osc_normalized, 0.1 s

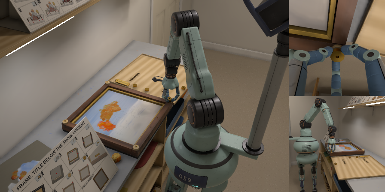R -389 -279 74, 0 2 -100, -93 36 1, 19, tips 0 -17 145, 17 7 145, -16 7 145. Base. Camera 953 180 1110, -74 -34 -59, -43 90 1

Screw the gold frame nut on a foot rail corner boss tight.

[0.003, 0.001, 0.001, 0.002, 0.001, -0.234, 0.94, 0.000, -0.008, 0.001, -0.002, 0.006, -0.001, 0.000, 0.000, 0.000, 0.000, 0.000, 0.000]
